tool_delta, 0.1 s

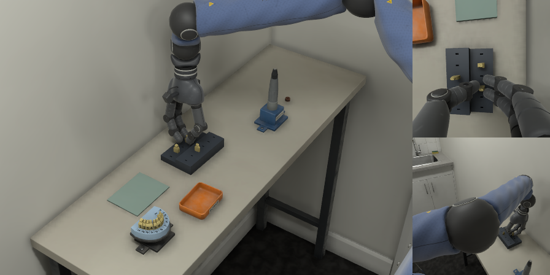R -56 1082 1390, -1 99 -17, -75 10 65, 6, tips 0 -14 176, 15 13 177, -15 16 178. Base. Camera 1126, 0 62 79, 100 0 0

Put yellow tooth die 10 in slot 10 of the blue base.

R500500500500500500494t500502499i500499500m500497499 B500500500
